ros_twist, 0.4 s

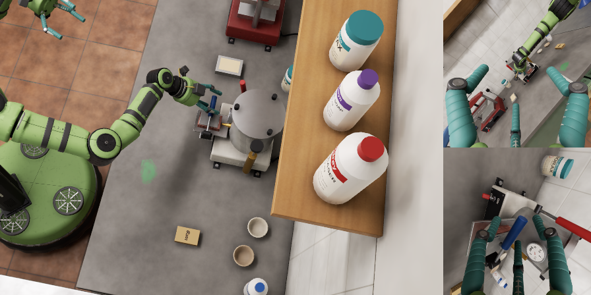R 670 -389 151, 63 -41 -66, 78 37 51, 63. L 394 -39 372, 36 -93 -7, -91 -33 -26, 102. Camera 175 -919 1608, 27 25 -93, 82 -56 9

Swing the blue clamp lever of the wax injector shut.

right_twist: {linear: {x: -0.099, y: 0.066, z: 0.154}, angular: {x: 0.00, y: 0.00, z: 0.00}}
right_gripper: {position: 0.084}
left_twist: {linear: {x: 0.000, y: 0.000, z: 0.000}, angular: {x: 0.00, y: 0.00, z: 0.00}}
left_gripper: {position: 0.102}
